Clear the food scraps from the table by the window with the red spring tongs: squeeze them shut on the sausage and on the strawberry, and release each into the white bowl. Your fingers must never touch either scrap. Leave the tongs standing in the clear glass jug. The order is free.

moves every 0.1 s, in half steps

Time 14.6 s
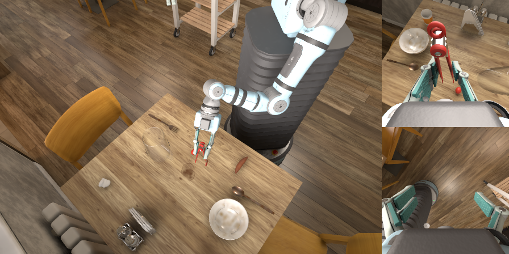C559 R453666552500600500492500600120e509628539 L489691344479576439405499532030e556672382

L485458558497518500500
L457472535501528498500
L440486517505532497500
L453496528507536495500
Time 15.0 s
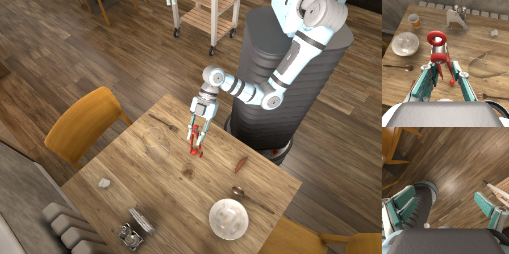C559 R453666552500600500492500600120e509628539 L482685352468576444413500549030e552671387

L479498546505534497500
L499496554504530498500
L512496550504526498500
L514500539504520498500
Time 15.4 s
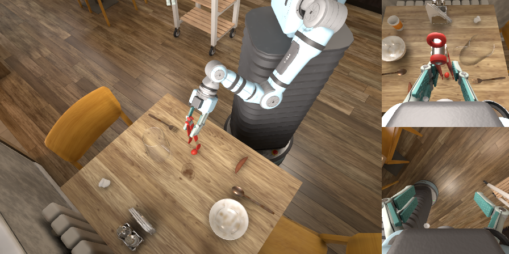C559 R453666552500600500492500600120e509628539 L480684363459579455426500567030e553673389

L509500523503512500500
L504500511501506498500
hold
L500500500500500500500
